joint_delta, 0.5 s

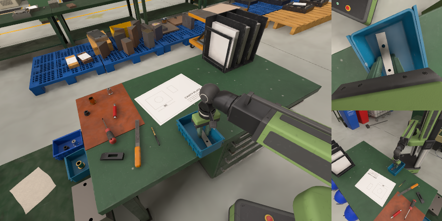R joints -61 71 0 -90 25, 340 515 28, 0 0 -100, -59 81 0, 29. Torso joints 584. Camera -117 510 678, 63 26 -73, 29 -95 -8

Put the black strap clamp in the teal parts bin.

T556
